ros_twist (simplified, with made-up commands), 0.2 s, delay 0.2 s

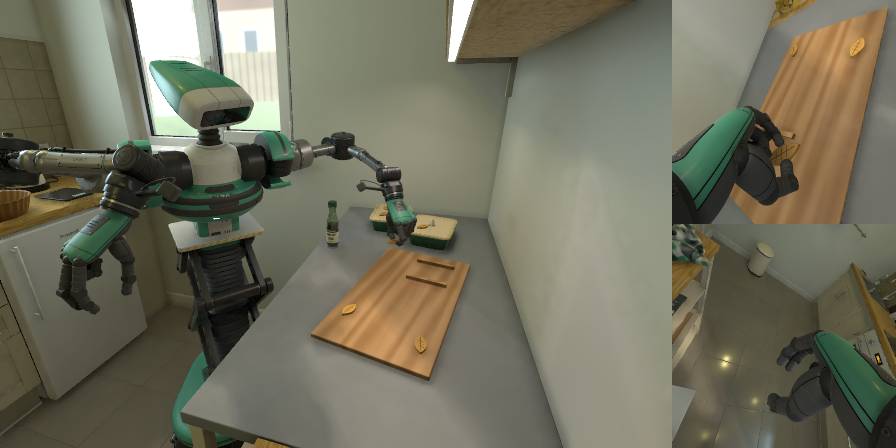R 543 -304 229, 1 0 -100, 45 -89 0, 40, tips 15 20 124, 24 74 125, 6 74 125, -10 40 66, -22 39 59. L 433 431 97, 0 -1 -100, -97 25 0, 10, tips 18 -29 106, 18 -63 108, 6 -45 64, -10 -41 58, -22 -41 52. Base. Camera 1144 -248 540, -78 50 -36, 54 84 0

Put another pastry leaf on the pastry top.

right_twist: {linear: {x: 0.000, y: 0.000, z: 0.000}, angular: {x: 0.00, y: 0.00, z: 0.00}}
right_gripper: {position: 0.040}
right_thumb: {thumb_x: 0.000, thumb_y: 0.000, thumb_z: 0.000}
right_index: {index_x: 0.000, index_y: 0.000, index_z: 0.000}
right_middle: {middle_x: 0.000, middle_y: 0.000, middle_z: 0.000}
right_ring: {ring_x: 0.000, ring_y: 0.000, ring_z: 0.000}
right_little: {little_x: 0.000, little_y: 0.000, little_z: 0.000}
left_twist: {linear: {x: -0.079, y: 0.157, z: -0.001}, angular: {x: -0.03, y: 0.00, z: 0.70}}
left_gripper: {position: 0.007}
left_thumb: {thumb_x: 0.000, thumb_y: 0.000, thumb_z: 0.000}
left_index: {index_x: 0.000, index_y: 0.000, index_z: 0.000}
left_middle: {middle_x: 0.000, middle_y: 0.000, middle_z: 0.000}
left_ring: {ring_x: 0.000, ring_y: 0.000, ring_z: 0.000}
left_little: {little_x: 0.000, little_y: 0.000, little_z: 0.000}
cmd_vel: {linear: {x: 0.000, y: 0.000}, angular: {z: 0.00}}
